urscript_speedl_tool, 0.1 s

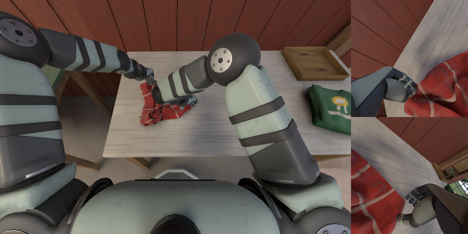R 56 567 365, 0 100 -1, 76 1 65, 36, tips 12 15 105, 18 64 105, 3 64 105, -10 64 102. L -126 524 472, 0 100 0, -25 0 -97, 0, tips 13 -37 103, 18 -48 105, 3 -47 104, -10 -43 103. Base. Head 0 62. Camera 1412, 0 88 47, 100 0 0

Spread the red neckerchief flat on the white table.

speedl(in_tool([0.045, 0.010, 0.007, 0.00, 0.00, 0.00]), a=5) # right
rq_move(141) # right
set_thumb([0.000, 0.000, 0.000]) # right
set_index([0.000, 0.000, 0.000]) # right
set_middle([0.000, 0.000, 0.000]) # right
set_ring([0.000, 0.000, 0.000]) # right
speedl(in_tool([0.000, 0.000, 0.000, 0.00, 0.00, 0.00]), a=5) # left
rq_move(255) # left
set_thumb([0.000, 0.000, 0.000]) # left
set_index([0.000, 0.000, 0.000]) # left
set_middle([0.000, 0.000, 0.000]) # left
set_ring([0.000, 0.000, 0.000]) # left
set_base([0.000, 0.000, 0.00])
set_head([0.00, 0.00])
